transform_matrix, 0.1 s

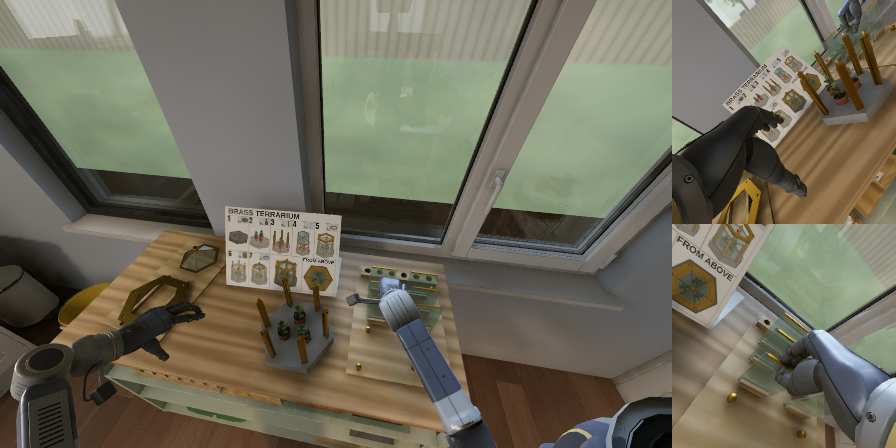R 518 -187 127, 12 -3 -99, 96 -26 12, 0, tips 15 41 124, 23 52 125, 5 52 125, -10 40 63, -21 39 57. L 446 354 174, 26 -22 -94, -72 60 -34, 96, tips 15 12 123, 21 -106 124, 4 -106 125, -13 -107 122, -28 -104 102. Base. Camera 117 -7 802, 75 -7 -65, -9 -100 0
right matrix: 0.257 0.959 0.116 0.518 0.966 -0.256 -0.029 -0.187 0.002 0.119 -0.993 0.127; gripper: 0.000; thumb: 0.015 0.041 0.124; index: 0.023 0.052 0.125; middle: 0.005 0.052 0.125; ring: -0.010 0.040 0.063; little: -0.021 0.039 0.057
left matrix: -0.642 -0.721 0.261 0.446 -0.767 0.605 -0.216 0.354 -0.002 -0.339 -0.941 0.174; gripper: 0.096; thumb: 0.015 0.012 0.123; index: 0.021 -0.106 0.124; middle: 0.004 -0.106 0.125; ring: -0.013 -0.107 0.122; little: -0.028 -0.104 0.102
base: 0.000 0.000 0.000

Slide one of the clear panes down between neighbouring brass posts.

right matrix: 0.258 0.959 0.116 0.518 0.966 -0.256 -0.029 -0.187 0.002 0.120 -0.993 0.128; thumb: 0.022 0.083 0.095; index: 0.018 0.028 0.112; middle: 0.004 0.030 0.110; ring: -0.010 0.040 0.061; little: -0.020 0.041 0.055
left matrix: -0.642 -0.720 0.262 0.446 -0.767 0.605 -0.216 0.354 -0.003 -0.339 -0.941 0.174
